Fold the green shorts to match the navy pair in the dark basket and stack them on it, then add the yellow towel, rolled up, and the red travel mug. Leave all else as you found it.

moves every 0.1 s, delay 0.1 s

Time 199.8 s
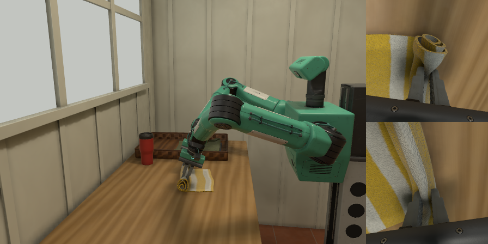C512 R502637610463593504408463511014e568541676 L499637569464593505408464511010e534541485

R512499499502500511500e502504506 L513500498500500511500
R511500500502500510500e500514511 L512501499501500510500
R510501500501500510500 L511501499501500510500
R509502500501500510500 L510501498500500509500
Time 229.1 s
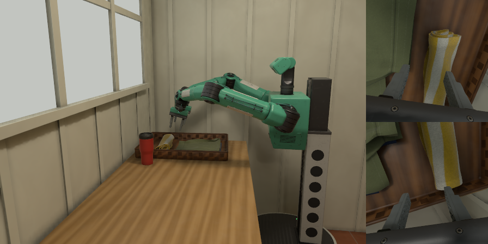C512 R490611749476597504404476516054e584541793 L484611709476597504404475516061e536543622

R502495499 L500495494504495501540
R503494499 L500493492505493502527
R503494498501500499500 L500493491505492502500
R502494498 L500493492505492502500
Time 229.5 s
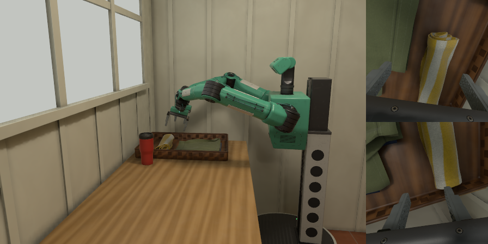C512 R491609749476597504404476516054e584540793 L483609707473596507404473507110e537541619

R502494498 L500492491506491502500
R503494499 L500492490506491503500
R504492499 L500492489507490503500
R504492499499500499500 L500492488507490502500
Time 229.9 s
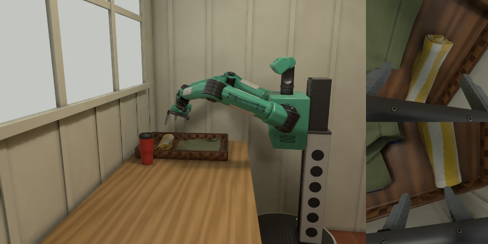C512 R492607749477597505404476515054e585539792 L483606703468594513405469489110e538539611

R503492498 L499492487507490503500
R503492498 L499493487507490503500e504495485
R503492498 L499493486507489503500
R504491499 L499493484508488503500
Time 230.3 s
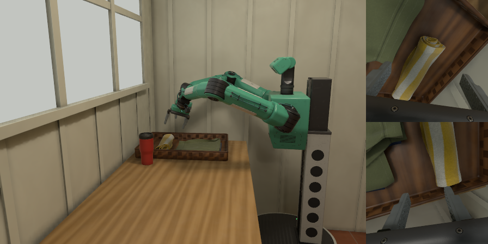C512 R493604748478597504404477516054e585538792 L482603697462591517410468472110e540536603

R504492499500500499500 L499494483508488503500
R503491498 L498494483508488503500
R503492498 L498495483508488503500
R504491499 L499496483508488503500e506499483
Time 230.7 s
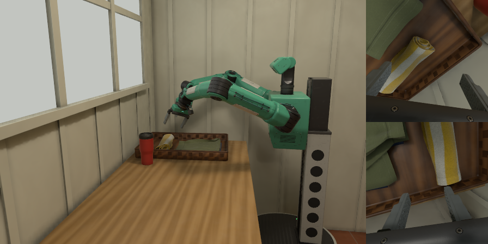C512 R494600747479598504404478516054e586536792 L480601690455587520418468452110e543535594

R504491499500500499500 L499497481508488503500e506499484
R504491499 L498497481509488503500e506500483
R504491498 L497498480509488503500
R504491498 L495499480508488504500
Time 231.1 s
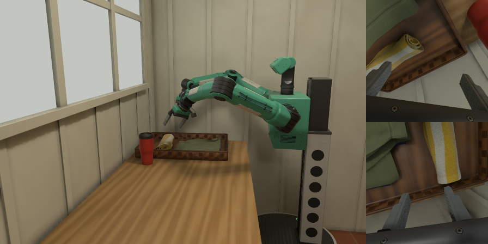C512 R495597747480598504403479516054e587535792 L479600682447582522430472435110e546535586

R504491498500500499500 L494499480508488504500
R503492499 L494499480508488503500
R503492499 L493499478508488503500
R504492499e500496496 L492499478507488503500e504505487
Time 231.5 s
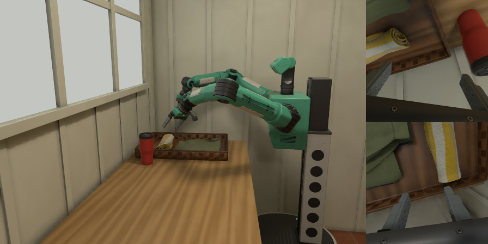C512 R496594746480598504403480516054e587534791 L475600673439577521444478420110e548537578

R504492499500500499500 L491499479507488503500e503505490
R504491499 L491499480507489503500e503507488
R503492499 L491500479507490503500e503508488
R503493499 L490501479507490503500
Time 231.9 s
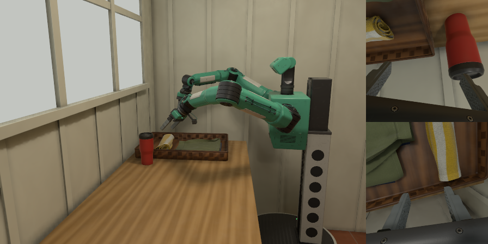C512 R497591746481598504403481516054e588532791 L471600664433572519459485410110e550539572

R503493499 L491500480507490502500
R503493499500500499500 L491501481506491502500
R503493499 L491500482506491503500
R503494499 L491501482505491503500
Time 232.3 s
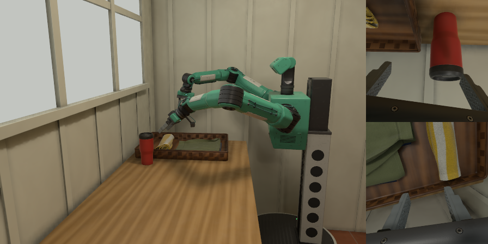C512 R497588745482598504403482516054e588531790 L467601656429568516471492405110e551542568

R503494500 L492502483505492502500e501506494
R503494500 L493501484505493502500e501505495
R503495500 L494501486504494502500
L497501492502496501500
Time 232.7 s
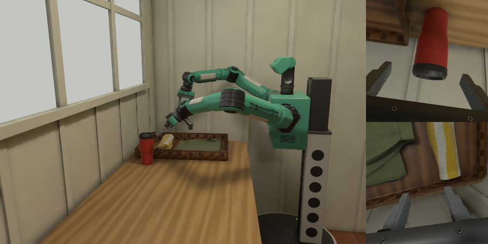C512 R498586745482598504403482516054e589530790 L462602649425565513483499401110e552546564

hold
hold
hold
hold
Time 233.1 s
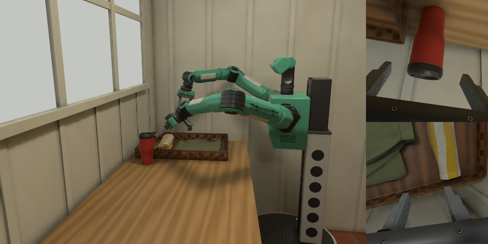C512 R498586745482598504403482516054e589530790 L462603648425565512484500401110e552546564

L501498500
L499500500
L496503501
L492506502
L489508503
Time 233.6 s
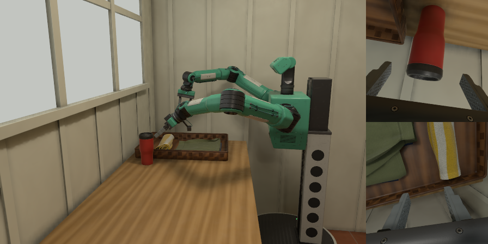C512 R498586745482598504403482516054e589530790 L460604648425565512484500401110e551547565

L488509502
L487510503
L485511503501500501500e491505512
L484511503
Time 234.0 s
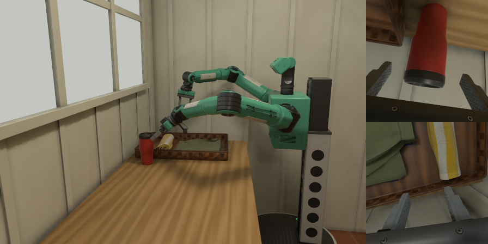C512 R498586745482598504403482516054e589530790 L454609649424564512484500401110e548549569

L485512502
L485511502
L486510503
L487510503
